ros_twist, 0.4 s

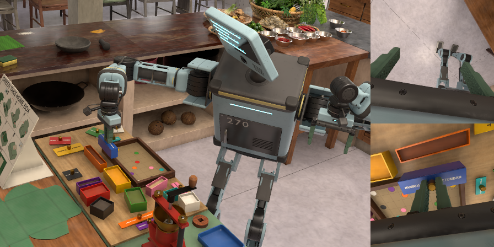R 400 -502 919, -1 -1 -100, -59 -81 2, 13. L 355 306 1104, 1 0 -100, 0 -100 0, 110. Base. Camera 1802 228 1875, -84 -25 -48, -33 94 9

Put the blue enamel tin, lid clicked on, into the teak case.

right_twist: {linear: {x: -0.059, y: 0.036, z: -0.006}, angular: {x: 0.00, y: 0.00, z: 0.01}}
right_gripper: {position: 0.000}
left_twist: {linear: {x: 0.000, y: 0.000, z: 0.000}, angular: {x: 0.00, y: 0.00, z: 0.00}}
left_gripper: {position: 0.110}
cmd_vel: {linear: {x: 0.000, y: 0.000}, angular: {z: 0.000}}
